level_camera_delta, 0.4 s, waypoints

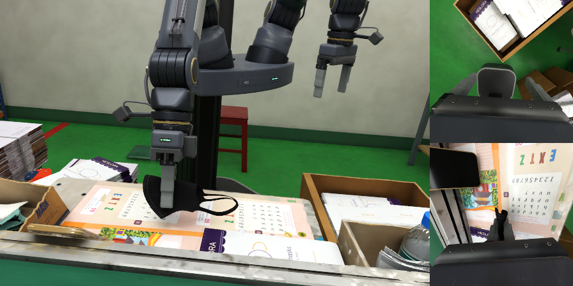R -65 310 482, 0 94 -33, 2 33 94, 8. L 325 185 866, 0 100 0, -76 0 -65, 110. Camera 1062, 2 38 92, 100 -6 0

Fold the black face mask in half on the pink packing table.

R498505487449500502496 L500500500500500500500
